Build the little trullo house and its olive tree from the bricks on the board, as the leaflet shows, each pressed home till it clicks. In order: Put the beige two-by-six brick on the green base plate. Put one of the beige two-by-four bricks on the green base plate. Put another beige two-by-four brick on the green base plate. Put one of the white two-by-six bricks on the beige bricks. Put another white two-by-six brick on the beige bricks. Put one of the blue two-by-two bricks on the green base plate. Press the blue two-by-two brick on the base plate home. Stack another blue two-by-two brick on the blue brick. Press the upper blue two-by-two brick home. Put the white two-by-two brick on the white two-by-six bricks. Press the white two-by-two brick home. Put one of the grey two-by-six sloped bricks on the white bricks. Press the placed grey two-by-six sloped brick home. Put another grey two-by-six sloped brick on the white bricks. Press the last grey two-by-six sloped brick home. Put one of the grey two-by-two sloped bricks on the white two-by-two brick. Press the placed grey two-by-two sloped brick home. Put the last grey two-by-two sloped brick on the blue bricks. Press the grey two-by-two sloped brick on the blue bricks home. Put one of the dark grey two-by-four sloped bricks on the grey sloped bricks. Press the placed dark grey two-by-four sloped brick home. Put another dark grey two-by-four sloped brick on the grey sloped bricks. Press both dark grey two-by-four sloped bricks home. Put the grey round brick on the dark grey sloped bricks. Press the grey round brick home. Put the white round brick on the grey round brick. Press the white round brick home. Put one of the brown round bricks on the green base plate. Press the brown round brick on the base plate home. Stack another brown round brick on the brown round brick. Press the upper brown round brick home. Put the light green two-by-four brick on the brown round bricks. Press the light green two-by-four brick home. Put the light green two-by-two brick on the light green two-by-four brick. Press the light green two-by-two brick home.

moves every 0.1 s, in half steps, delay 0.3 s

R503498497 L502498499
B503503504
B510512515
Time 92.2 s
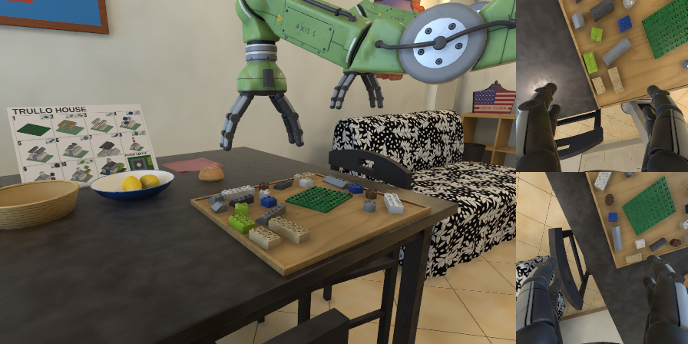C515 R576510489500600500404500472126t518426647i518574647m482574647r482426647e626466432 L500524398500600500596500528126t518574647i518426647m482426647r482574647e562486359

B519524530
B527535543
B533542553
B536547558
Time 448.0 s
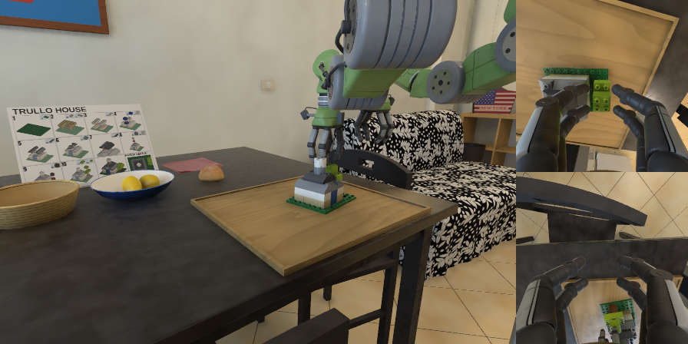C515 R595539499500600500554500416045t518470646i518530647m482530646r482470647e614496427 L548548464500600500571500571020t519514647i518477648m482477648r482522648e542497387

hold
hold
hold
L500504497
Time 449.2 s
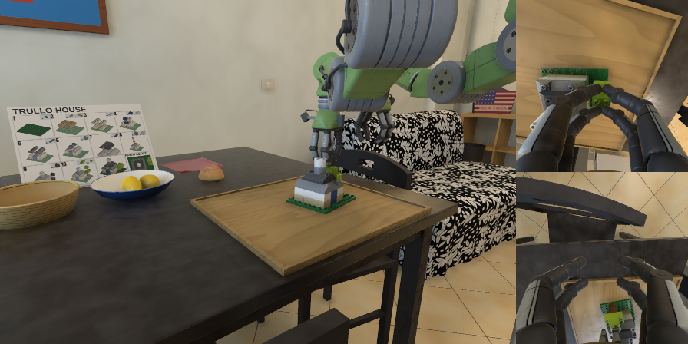C515 R595539499500600500554500416045t518470646i518530647m482530646r482470647e614496427 L548549464501600501571499571000t519508647i518492647m482493646r482507646e542498387

L498536488
L500530490498500504500
L499522493
L499512493
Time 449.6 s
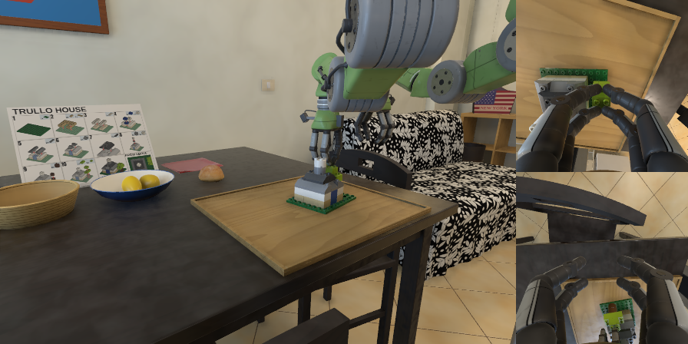C515 R595539499500600500554500416045t518470646i518530647m482530646r482470647e613496427 L548549464502600501571498571000t519508647i518492647m482493646r482507646e542498387

L499502496
L499486496m500498500r500502500
L499472496m500497499r500503499
L500462497m500500498r500501499
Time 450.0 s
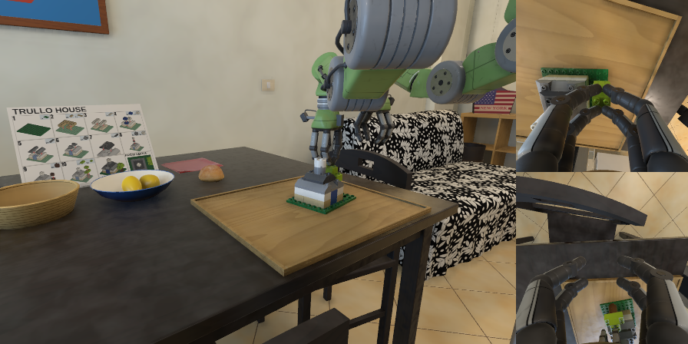C515 R595539500500600500554500416045t518470646i518530647m482530646r482470647e613496427 L548549464501600500571499571000t519508647i518492647m482493647r482507647e542497387

L502466496r500500499
L499476496m500501500r500499500
L500486497
L499494498
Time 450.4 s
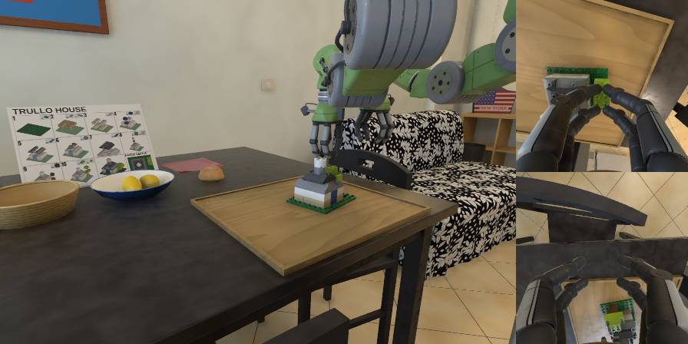C515 R595539500500600500554500416045t518470646i518530647m482530646r482470647e614496427 L548544464500600501571500571000t519508647i518492647m482491646r482509647e542496387

hold
hold
hold
L500486497t500506500i500495500m500495500r500505500
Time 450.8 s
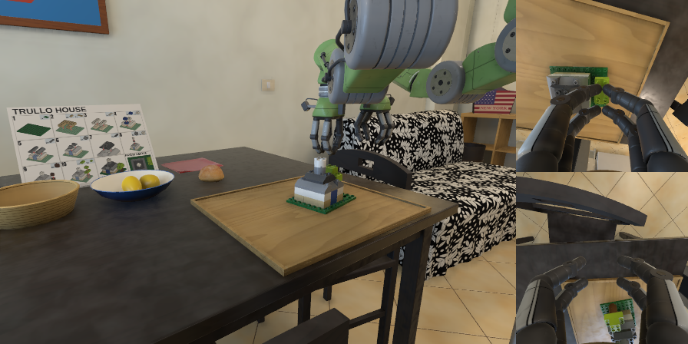C515 R595539500500600500554500416045t518470646i518530647m482530646r482470647e614496427 L548541464500600500571500570000t519508647i518492647m482492646r482508646e543494388

L499474496t500511500i500489500m500489500r500511500
L492462491t500516500i500484500m500484500r500516500
L483458483t500517500i500481500m500482500r500518500
L465464467t500518500i500481500m500481500r500519500
L448478449t500515500i500484500m500484500r500516500
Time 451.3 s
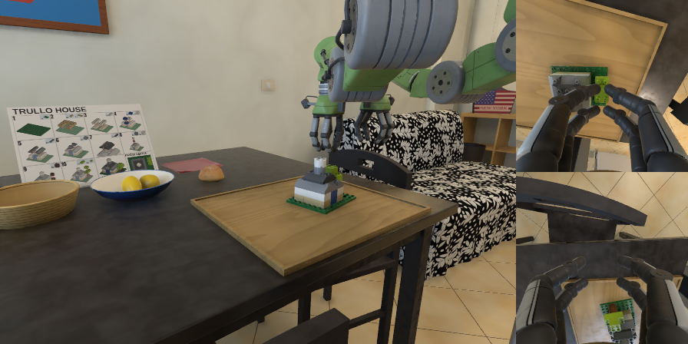C515 R595539499500600500554500416045t518470646i518530647m482530646r482470647e614496427 L548538463500600501571500571013t519515647i518486647m482486646r482514646e542492387

L431494435
L422504427
L417512423
L417516423
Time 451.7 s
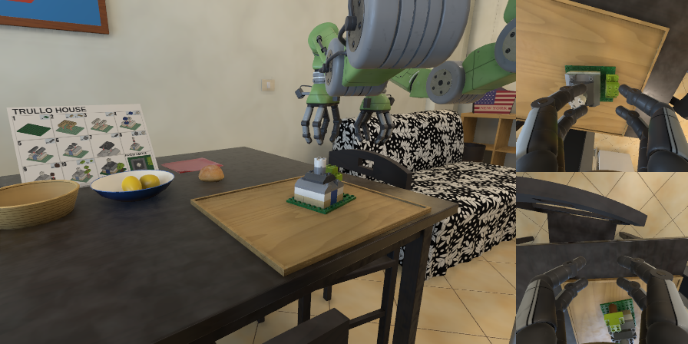C515 R595539500499600499554500416045t518470646i518530647m482530646r482470647e614496427 L541532457500600501571499571050t519534647i518467647m482468646r482532647e540491382

L417518423
L421518425
L426514431
L435512439
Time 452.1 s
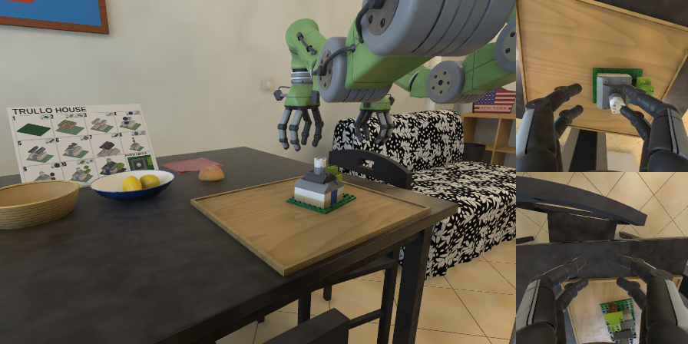C515 R595539499500600499554500416045t518470646i518530647m482530646r482470647e614496427 L522534440500600501571499571060t519538647i518462647m482463646r482537646e534494365

L447508451
L457506460
L472502472
L484502480
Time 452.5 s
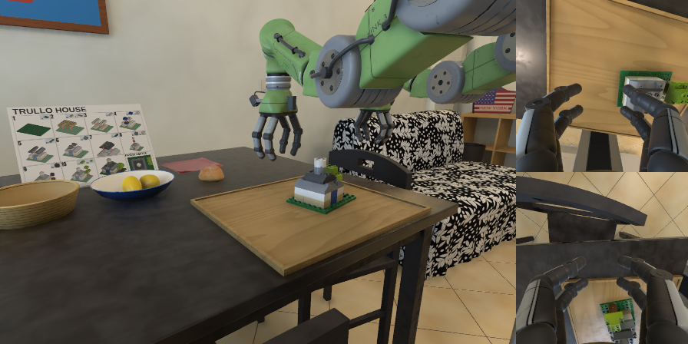C515 R595539499500600500554500416045t518470646i518530647m482530646r482470647e614496427 L507537427501600501571499571060t519538647i518462647m482462646r482537646e534495356

L492500491
hold
hold
hold
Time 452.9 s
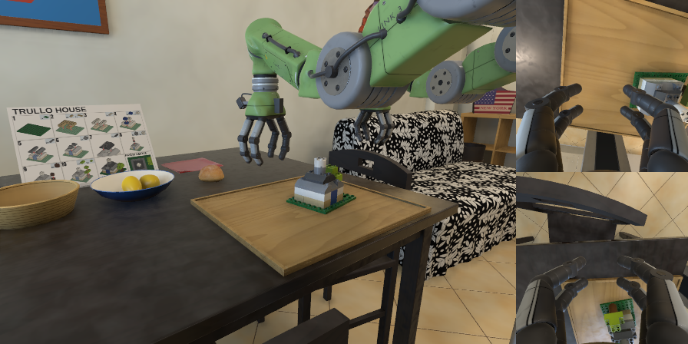C515 R595539499500600500554500416045t518470646i518530647m482530646r482470647e614496427 L502537422500600501571499570060t519538647i518462647m482462646r482537646e534494354

hold
hold
hold
hold
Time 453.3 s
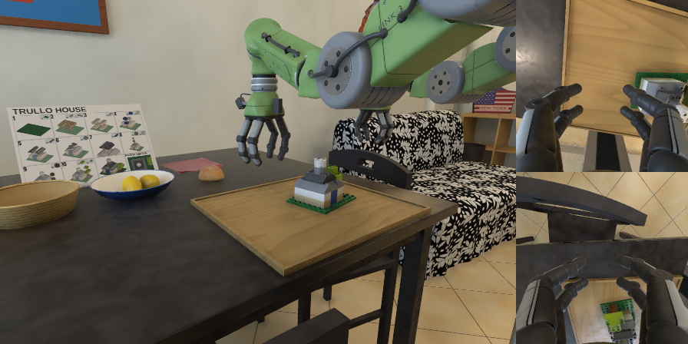C515 R595539499500600500554500416045t518470646i518530647m482530646r482470647e614496427 L502537422500600500571500571060t519538647i518462647m482462646r482537646e533494354

hold
hold
hold
hold
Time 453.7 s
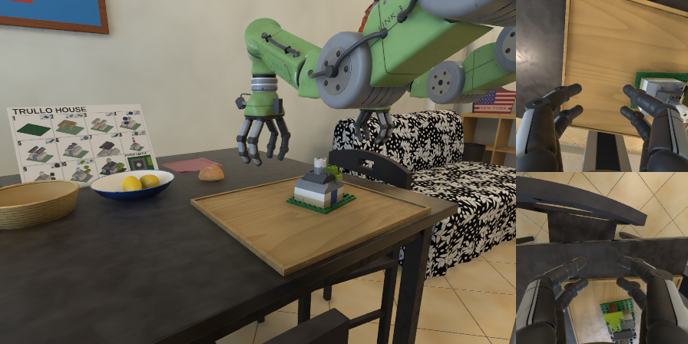C515 R595539499500600500554500416045t518470646i518530647m482530646r482470647e614496427 L502537422500600500571500571060t519538647i518462647m482462646r482537646e533494354

done
